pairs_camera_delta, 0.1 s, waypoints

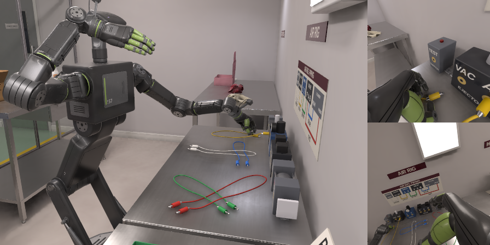R -154 -267 1059, 55 36 75, 78 7 -62, 96, tips 15 -12 123, 21 106 124, 4 106 125, -13 107 122, -28 104 102. L 371 64 1603, 40 92 -1, -52 22 -83, 13, tips 17 -27 106, 18 -66 108, 7 -43 74, -10 -40 66, -21 -39 60. Base. Camera 520, 0 -96 -28

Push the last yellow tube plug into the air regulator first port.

R: position x=-1 y=+0 z=+1 rotation rx=+0.0 ry=+0.0 rz=-0.1 | L: position x=+8 y=+21 z=-1 rotation rx=-0.1 ry=-0.6 rz=-0.4 grip=+1 index index_x=+0 index_y=+0 index_z=-1 middle middle_x=+0 middle_y=+0 middle_z=-1 ring ring_x=+0 ring_y=-1 ring_z=-1 little little_x=+0 little_y=+0 little_z=+0
